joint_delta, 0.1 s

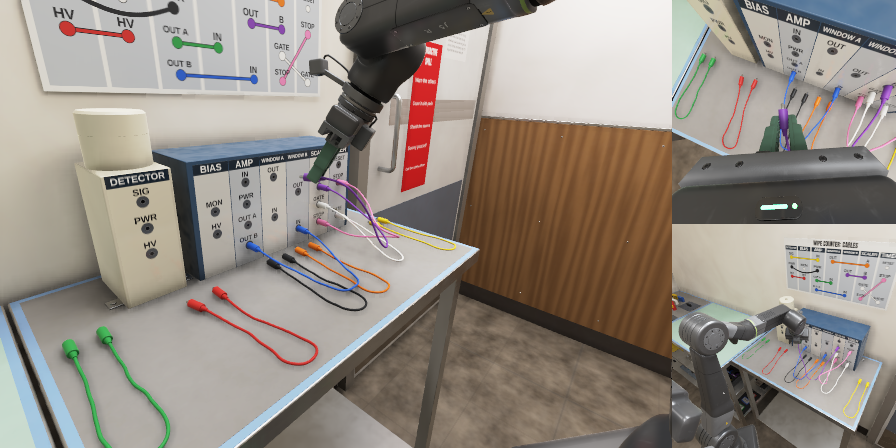R joints 54 20 79 18 55 -36, 375 -443 213, 46 -20 -87, -42 -91 -1, 12. Torso joints 394. Base. Camera 450 134 345, -18 -92 -36, -98 18 3

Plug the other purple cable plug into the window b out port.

R517518475458487585488 B500500500
